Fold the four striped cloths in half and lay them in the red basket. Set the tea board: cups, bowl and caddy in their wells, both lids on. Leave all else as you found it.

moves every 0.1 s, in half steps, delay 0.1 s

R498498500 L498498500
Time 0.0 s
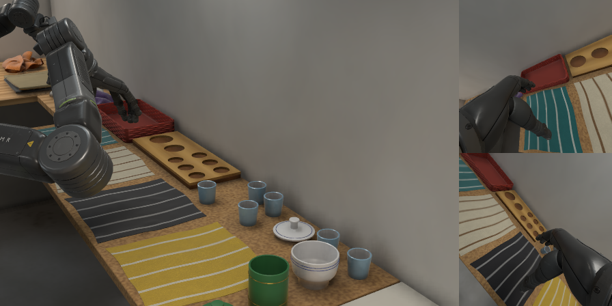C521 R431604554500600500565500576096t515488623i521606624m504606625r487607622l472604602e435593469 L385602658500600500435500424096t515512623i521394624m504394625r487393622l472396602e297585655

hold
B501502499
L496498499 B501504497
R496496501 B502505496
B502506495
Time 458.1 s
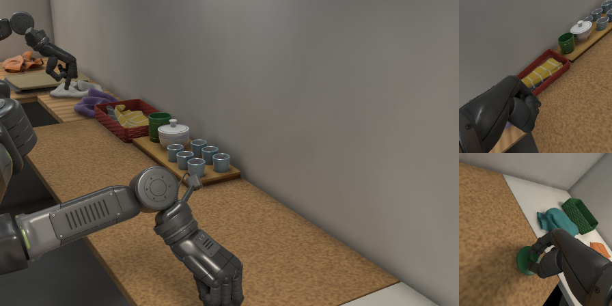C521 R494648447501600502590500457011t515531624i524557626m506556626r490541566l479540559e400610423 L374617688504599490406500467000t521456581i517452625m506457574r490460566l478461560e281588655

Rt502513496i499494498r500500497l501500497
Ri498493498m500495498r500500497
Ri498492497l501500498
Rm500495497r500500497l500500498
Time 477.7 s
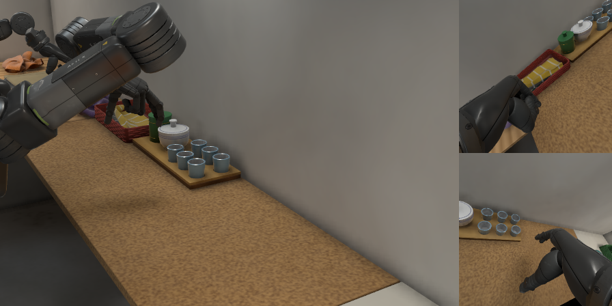C521 R444607570500600509600501499096t515488623i524606624m507606625r490541566l479539559e465548503 L374617689504599490406500467000t521456581i517452625m506457574r490460566l478461560e281587655

hold
Lt500500508i499491503m500500504r500500501
Lt498509529i499473505m499497520r500502513l500502505
Lt496533542i500460503m498477542r499493537l500500526
Lt495551532i504455497m498445543r498456552l497475546
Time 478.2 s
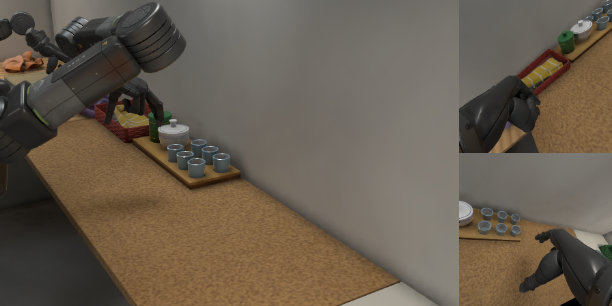C521 R444607570500600509600501499096t515488623i524606624m507606625r490541566l479539559e465548503 L374617689504599490406500467011t519465611i516426629m505453599r490462584l479464569e281587655

Lt497544513i503473496m499448527r498439540l493445539
Lt499526500i504483496m500466507r499450515l494437513
Lt500511498m500484500r500477500l498463497
Lr500487498l501486495
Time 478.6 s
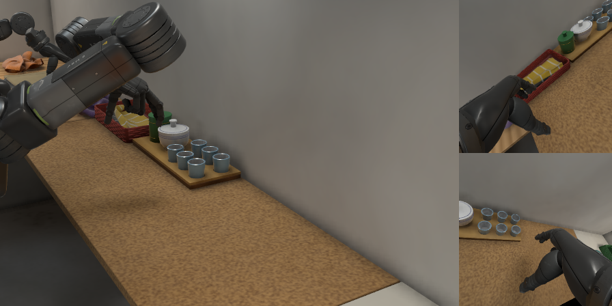C521 R444607570500600509600501499096t515488623i524606624m507606625r490541566l479539559e465548503 L374617689504599490406500467096t516511623i521398625m504399625r488401623l471401605e281587655

Lm500495500l501495498
Li500498499r500495499l500496498
hold
hold
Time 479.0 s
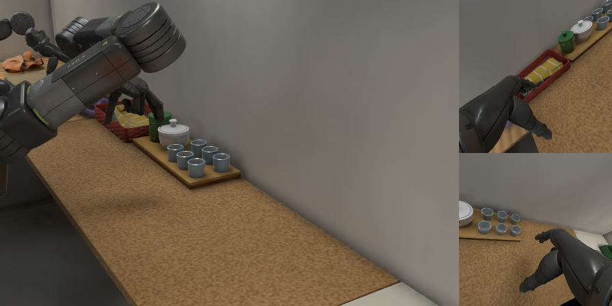C521 R444607570500600509600501499096t515488623i524606624m507606625r490541566l479539559e465548503 L374617689504599490406500467096t516512623i521398625m504394625r488393622l472396603e281587655

hold
hold
hold
hold
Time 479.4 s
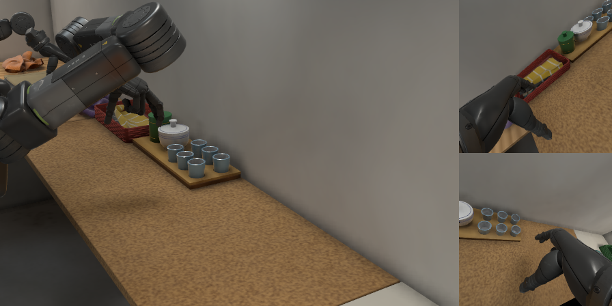C521 R444607570500600509600501499096t515488623i524606624m507606625r490541566l479539559e465548503 L374617689504599490406500467096t516512623i521399626m504394625r487393622l472395602e281587655

hold
hold
hold
hold
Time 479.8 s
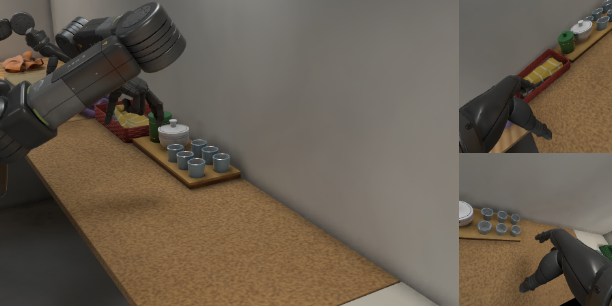C521 R444607570500600509600501499096t515488623i524606624m507606625r490541566l479539559e465548503 L374617689504599490406500467096t516512623i521399626m504394625r487393622l472395602e281587655

done
